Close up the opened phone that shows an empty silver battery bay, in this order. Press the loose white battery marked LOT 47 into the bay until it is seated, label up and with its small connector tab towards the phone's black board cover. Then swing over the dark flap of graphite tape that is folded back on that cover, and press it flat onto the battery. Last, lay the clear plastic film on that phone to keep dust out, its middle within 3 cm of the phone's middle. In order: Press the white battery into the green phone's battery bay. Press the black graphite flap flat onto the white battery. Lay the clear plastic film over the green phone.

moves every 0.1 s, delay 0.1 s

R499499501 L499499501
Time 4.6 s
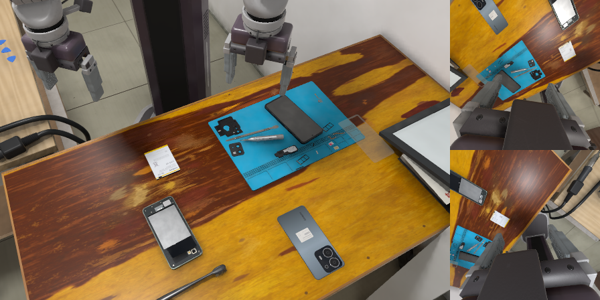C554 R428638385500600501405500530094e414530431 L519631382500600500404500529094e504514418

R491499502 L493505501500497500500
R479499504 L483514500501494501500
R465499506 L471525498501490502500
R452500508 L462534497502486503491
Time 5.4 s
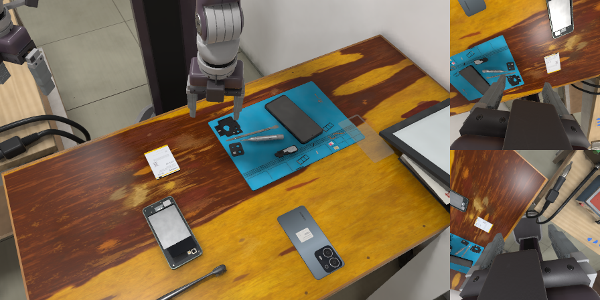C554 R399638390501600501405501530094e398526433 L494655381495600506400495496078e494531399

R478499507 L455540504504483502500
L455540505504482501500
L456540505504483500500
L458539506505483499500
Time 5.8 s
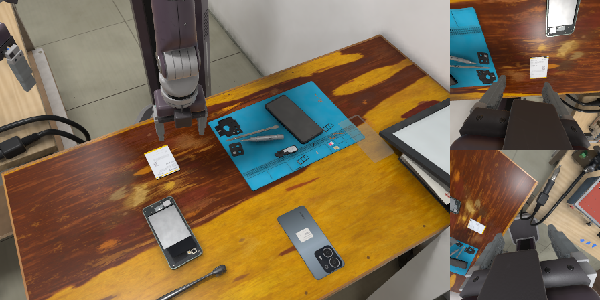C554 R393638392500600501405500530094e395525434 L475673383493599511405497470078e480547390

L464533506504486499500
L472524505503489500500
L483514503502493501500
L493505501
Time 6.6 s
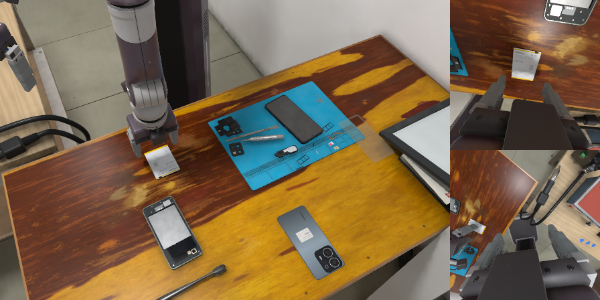C554 R393638391500600501405500530094e395526434 L463685385492598516411500454078e470559388

hold
R499499502 L499498501
hold
hold
hold
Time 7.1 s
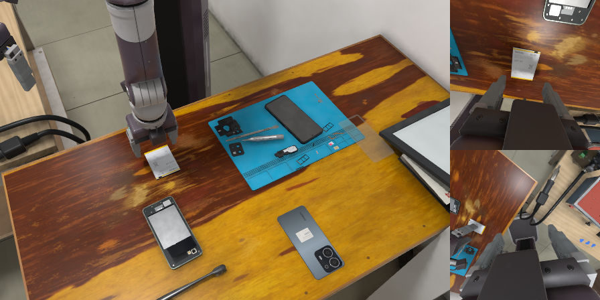C554 R393638392500600501405500530094e395525434 L462685385492598516411500454078e470558388

L502508501
L504517500499499499500
L504520500
L503519500500499500500
L502516500
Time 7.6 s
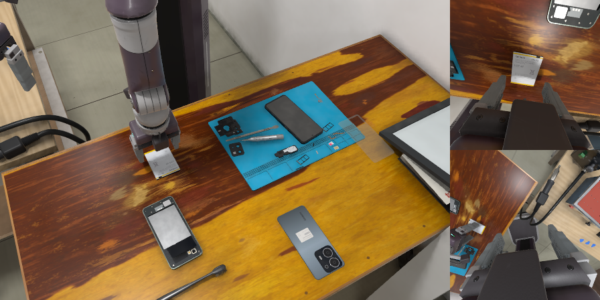C554 R393638392500600501405500530094e395525434 L464692385492599515412501453078e471566386

L501512500
L500507501
R500499501 L500502501
hold
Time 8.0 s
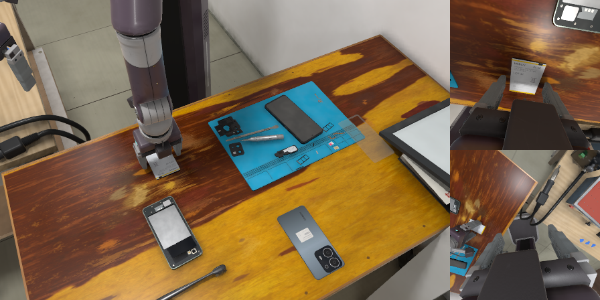C554 R393638392500600501405500530094e395525434 L464697385492598516412501453078e471570386

hold
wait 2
L500501501
L500503501
L500503501
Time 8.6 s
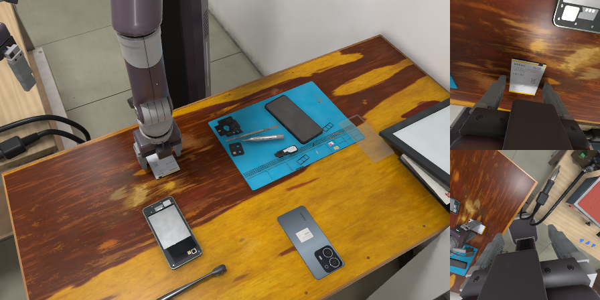C554 R393638392500600501405500530094e395525434 L464697385492598515412500453078e471571386

L500502501
L500502501
L500503501
L500503501
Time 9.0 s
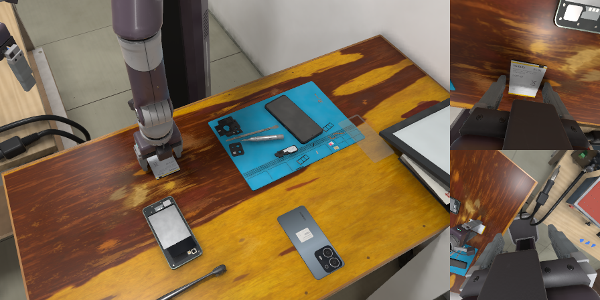C554 R393638392500600501405500530094e395525434 L464699385492598516412500453078e471572386

L500499501
hold
hold
hold
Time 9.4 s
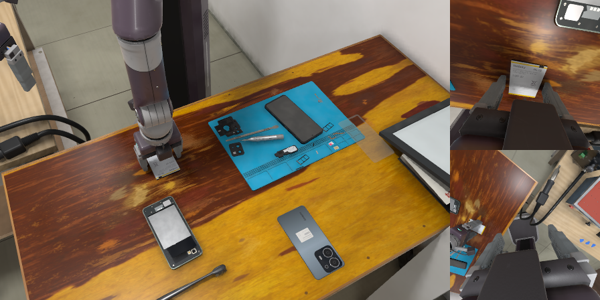C554 R393638392500600501405500530094e395525434 L464699385492598516412501453078e471572386

hold
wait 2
L500498501499500500460
L500497501499500500460
L500498501500500500460
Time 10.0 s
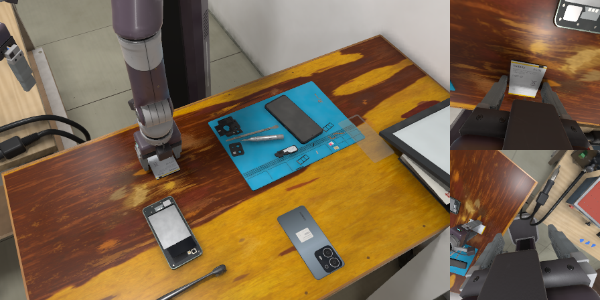C554 R393638392500600501405500530094e395525434 L464698385492599515412500453062e471571386

L500499501500500500490
L500500501500500500490
L500499501500500500490
hold
hold
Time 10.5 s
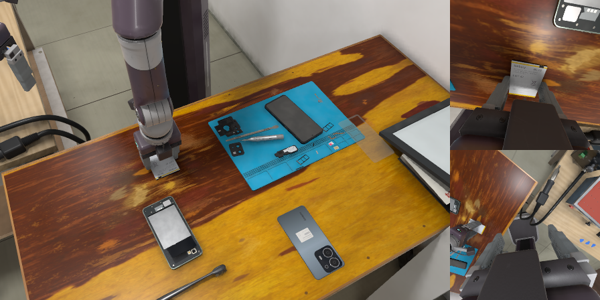C554 R393638392500600501405500530094e395525434 L464698385492599515412500453062e471571386

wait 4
L500487500
L501476495
L504476476
L508484457500499500500
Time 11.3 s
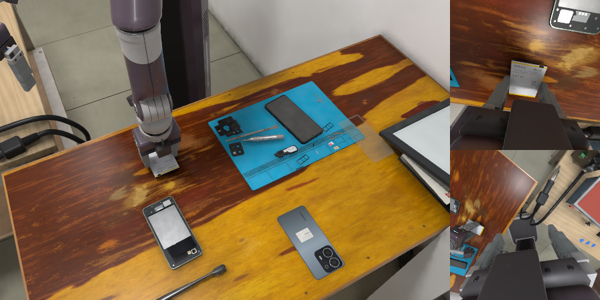C554 R393638392500600501405500530094e395525434 L464692382492599515412500453062e472565385

L511490447
L512493444500499500500
L512494444
L512496446499499499500
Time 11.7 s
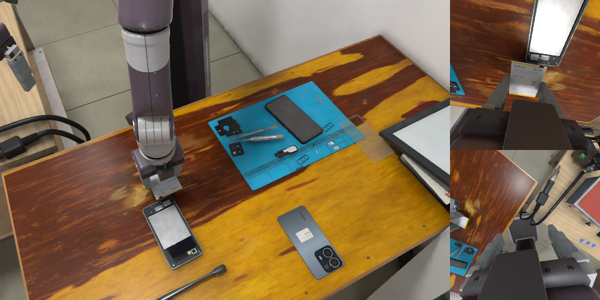C554 R393638391500600501405500530094e395525434 L469688359491598516412500452062e478569380

L511498451499498499500
L509501459
L506507475
L502513490
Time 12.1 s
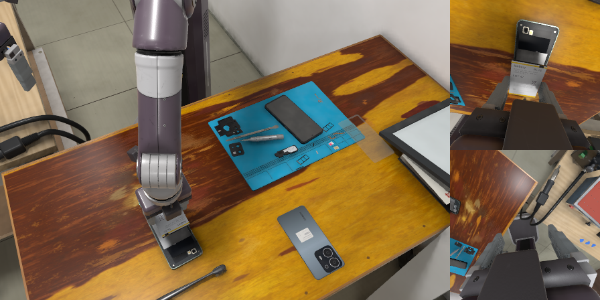C554 R393638392500600501405500530094e395525434 L474689340492598516413501450062e482582379

L499510499
L499503501
hold
hold
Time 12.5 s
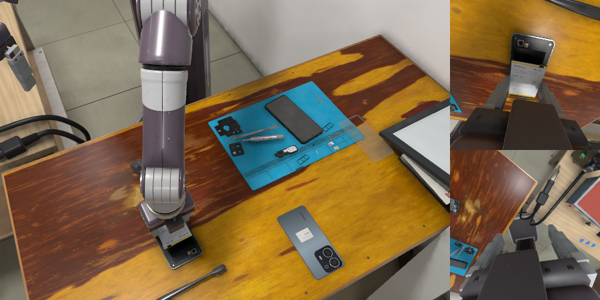C554 R393638392500600501405500530094e395525434 L474692338492599515413500450062e482585379

hold
L496501505500499500500
L493504509
L495507508499499500500
L498508504
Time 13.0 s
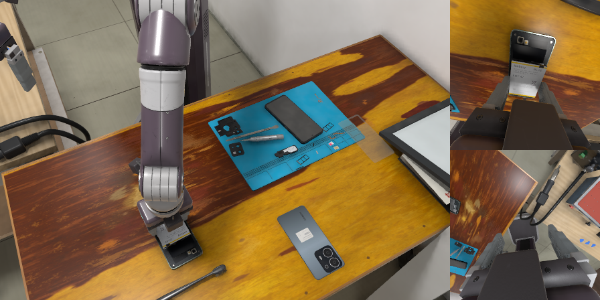C554 R393638392500600501405500530094e395525434 L472694340492599515414500449062e481585379

hold
hold
hold
hold
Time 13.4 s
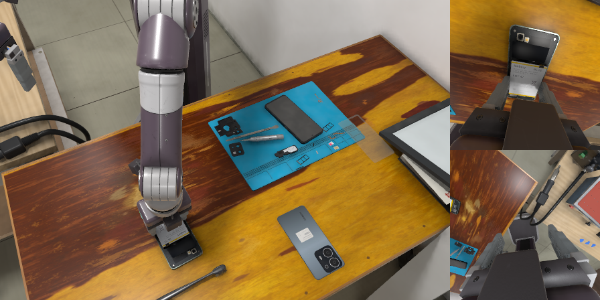C554 R393638392500600501405500530094e395525434 L472696341491599514414500449062e481586379

L500499501
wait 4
L500500502
L500501502
L500501501
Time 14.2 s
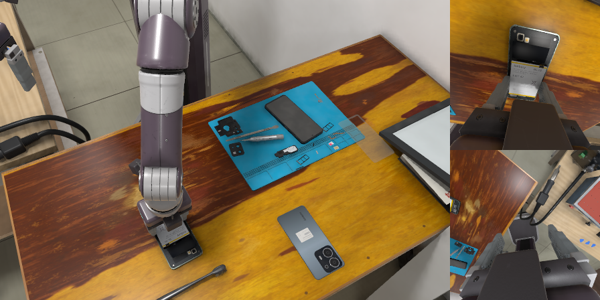C554 R393638392500600501405500530094e395525434 L472696341491599514414500449062e481587379

L500501501
L500501501
L500501501
L500501501
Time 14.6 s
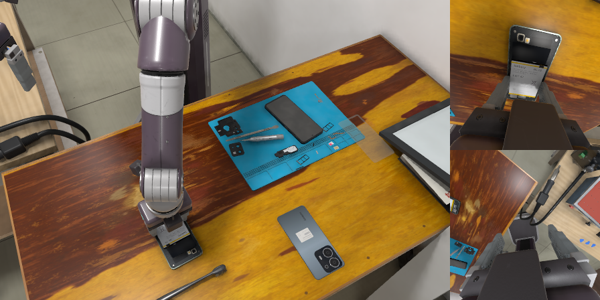C554 R393638392500600501405500530094e395525434 L472697341491599514414500449062e481588379

hold
L500498501
hold
hold
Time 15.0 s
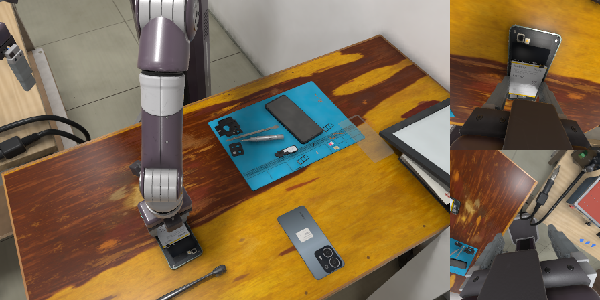C554 R393638392500600501405500530094e395525434 L473697341491599514414500449062e481588379

hold
hold
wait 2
L499498502500500500510
L499498502500500500509
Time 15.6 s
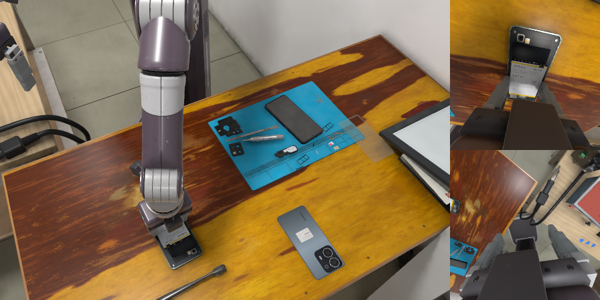C554 R393638392500600501405500530094e395525434 L473697341491599514414500449062e481588379

hold
hold
hold
L500498501
L500497501
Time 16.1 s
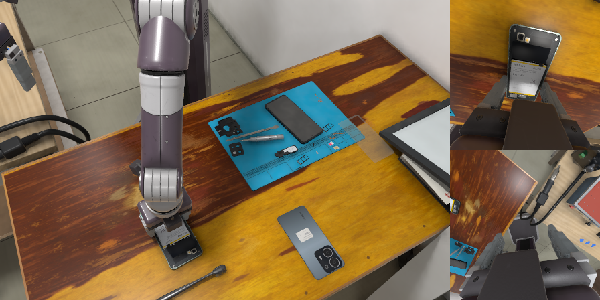C554 R393638392500600501405500530094e395525434 L472697341491599514414500449071e481587379

L500494501
L500491501500501501500
L499489501498506502500
L498490503497512503492
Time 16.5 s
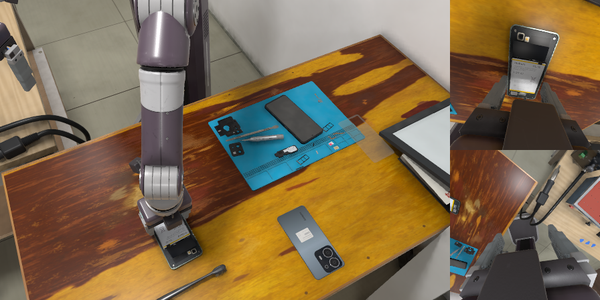C554 R393638392500600501405500530094e395525434 L472694341490599513412498452071e481584379

L497492503495520506500
L496494503493526508500
L496496503492529509500
L496496503491530508490
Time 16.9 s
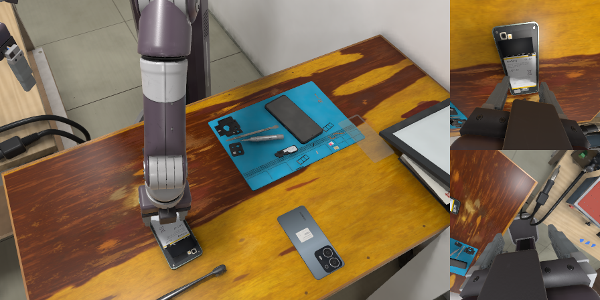C554 R393638392500600501405500530094e395525434 L471692342484598508402485486063e482579379

L496497504490530508500
L496497503489529507491
L496498504489529507500
L495499504489530507500
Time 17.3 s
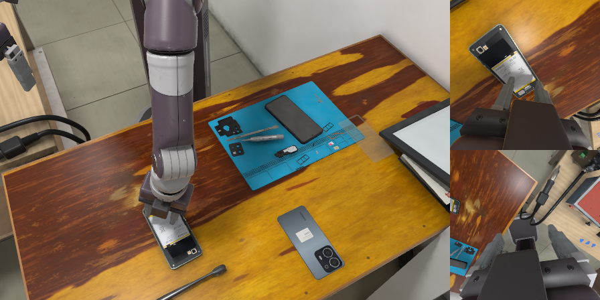C554 R393638392500600501405500530094e395525434 L469691343476597502408477532044e484576380

L495499503488530506500
L496499503487529505500
L496500503486528505500
L496501502487526505500
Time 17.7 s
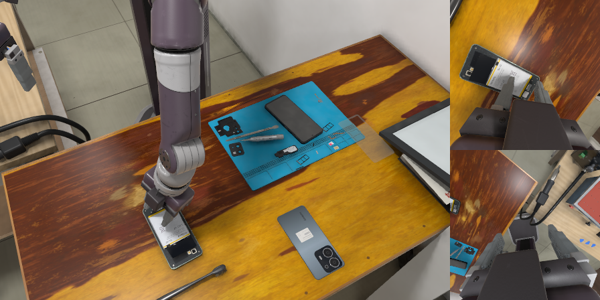C554 R393638392500600501405500530094e395525434 L468691344469595496432480571044e486576382

L497503503490520504500
L498505502494512502500
L499503502497506501500
hold
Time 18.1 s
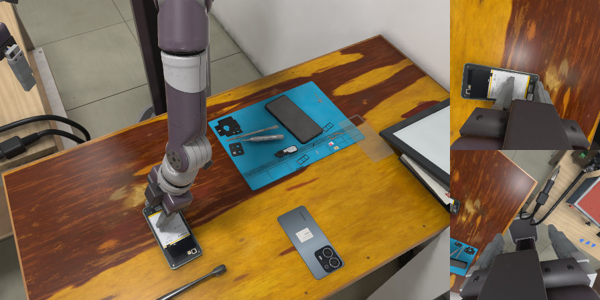C554 R393638392500600501405500530094e395525434 L467693345464593494450486585044e487578383

L500499501
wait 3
L500500501
L501501501
L502502501500499500500
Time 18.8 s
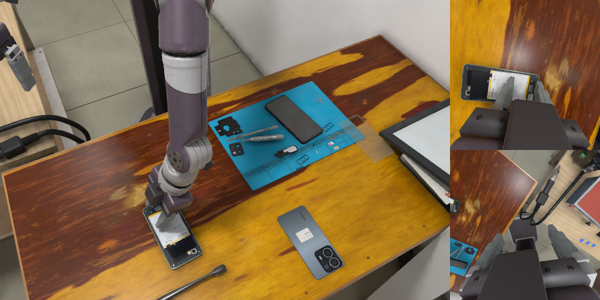C554 R393638392500600501405500530094e395525434 L467694345464593494450486585044e488579383

L501503501
L500503501
L500503501
L500503501
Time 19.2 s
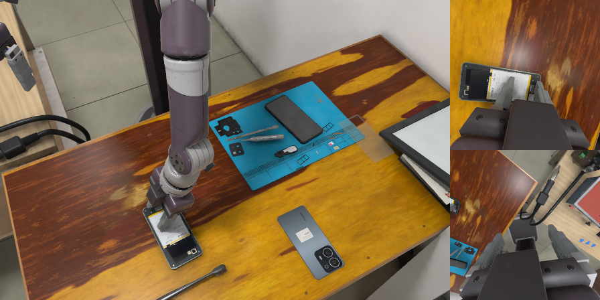C554 R393638392500600501405500530094e395525434 L467695345464593494449486585044e488580383

L499503501
L499505502
L499506502500500500500
L499508502
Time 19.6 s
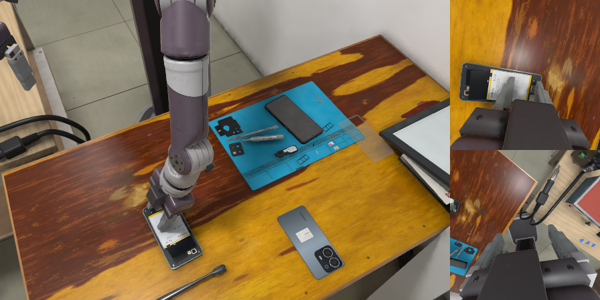C554 R393638392500600501405500530094e395525434 L467696344464593493449487585043e488581383

L499509502
L499510502
L500500501
hold
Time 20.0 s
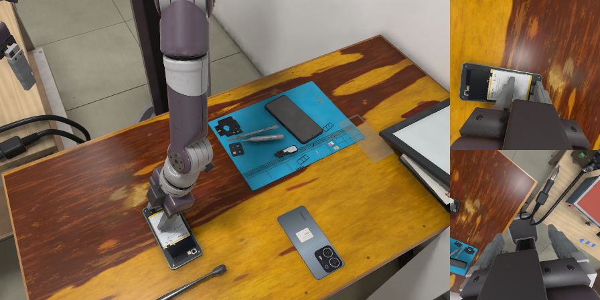C554 R393638392500600501405500530094e395526434 L467696345465593492449488585043e488581383

L500500500501500501500
hold
hold
hold
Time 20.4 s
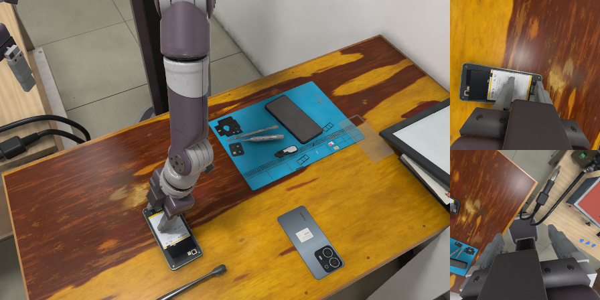C554 R393638392500600501405500530094e395525434 L467696344464593493449487585044e488581383

L504492499502500500500
L509485493
L516486479
L520494468
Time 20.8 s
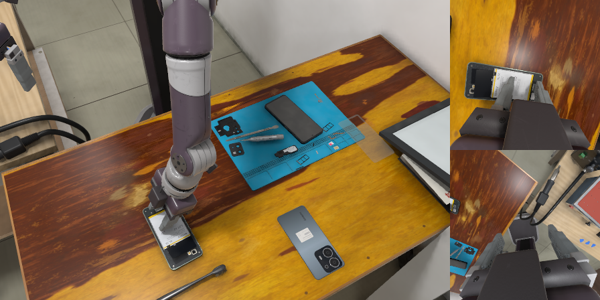C554 R393638392500600501405500530094e395525434 L470692341464593494449486585044e490579382

L521498465
L519500469500501500500
L512504480
L505508492
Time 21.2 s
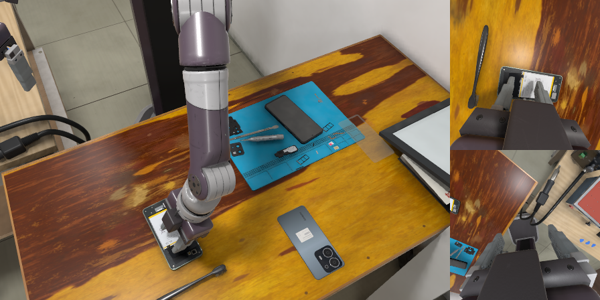C554 R393638391500600501405500530094e395525434 L479692327464593495450485585044e495591381

L501506499
L500501500499499500500
hold
hold
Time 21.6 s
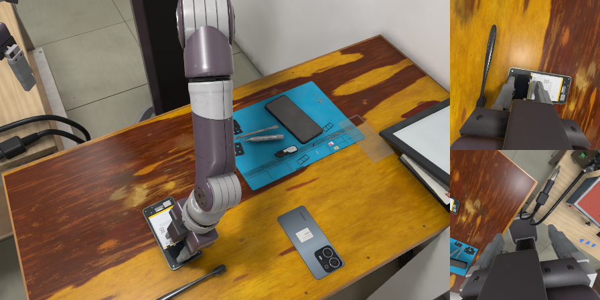C554 R393638392500600501405500530094e395525434 L479694326464593495449485585044e495594381

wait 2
L499499502
hold
L499498502
hold
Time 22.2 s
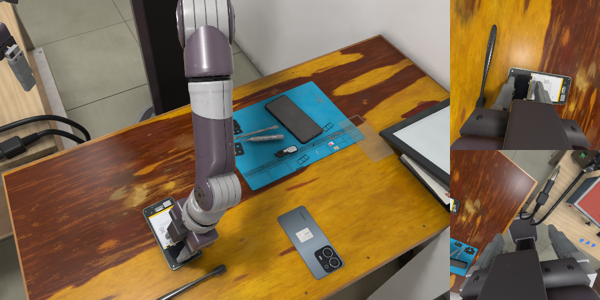C554 R393638392500600501405500530094e395525434 L479694326464593495449485585044e495594381

hold
hold
L498500501
L496501502499500499500
L496501503
